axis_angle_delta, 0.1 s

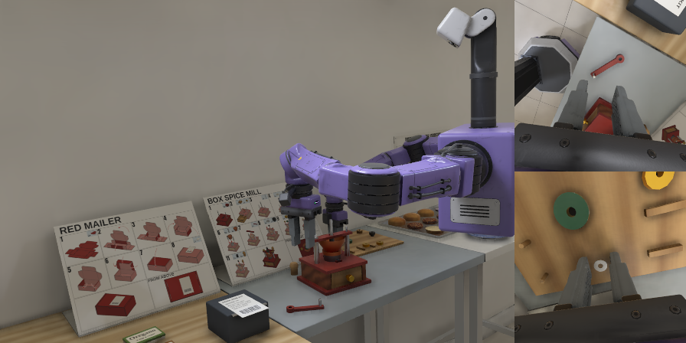R 581 -221 30, 0 0 -100, -87 50 0, 27. L 430 315 204, 0 -2 -100, 99 -11 0, 34. Base. Camera -137 1360 568, 55 -82 -15, -84 -54 -7

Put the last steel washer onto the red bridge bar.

right position: 0.0 0.0 -0.5; rotation: -0.01 -0.97 0.26 0.1
left position: 0.0 0.0 0.0
